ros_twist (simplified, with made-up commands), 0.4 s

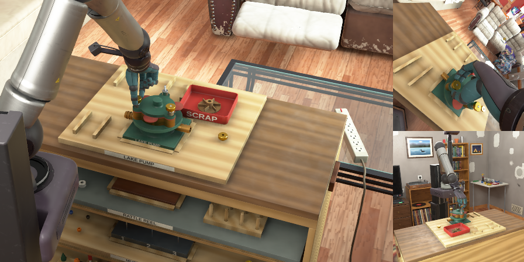R 494 -178 135, -10 0 -99, 99 -2 -10, 30, tips 15 24 124, 24 69 125, 6 69 125, -10 40 66, -21 39 59. Camera -941 -430 1107, 80 5 -60, 9 -100 3

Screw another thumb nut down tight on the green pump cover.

twist: {linear: {x: -0.001, y: 0.000, z: 0.002}, angular: {x: 0.02, y: -0.02, z: 2.13}}
gripper: {position: 0.030}
thumb: {thumb_x: 0.000, thumb_y: 0.000, thumb_z: 0.000}
index: {index_x: 0.000, index_y: 0.000, index_z: 0.000}
middle: {middle_x: 0.000, middle_y: 0.000, middle_z: 0.000}
ring: {ring_x: 0.000, ring_y: 0.000, ring_z: 0.000}
little: {little_x: 0.000, little_y: 0.000, little_z: 0.000}
